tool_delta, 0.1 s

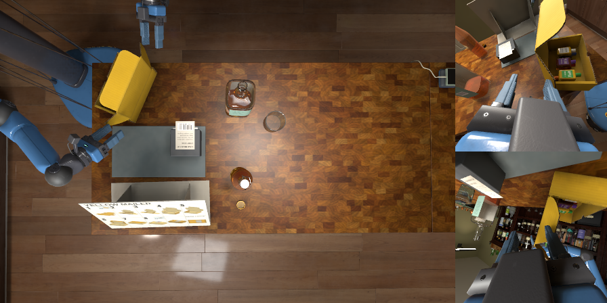R -398 975 87, 54 53 65, -84 41 36, 56. L -261 973 407, -10 53 -84, -84 42 36, 56. Base. Camera 1175, 1 100 2, 100 -1 0

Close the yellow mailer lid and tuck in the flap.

R482513515503500495500 L518514514504500504500 B500500500
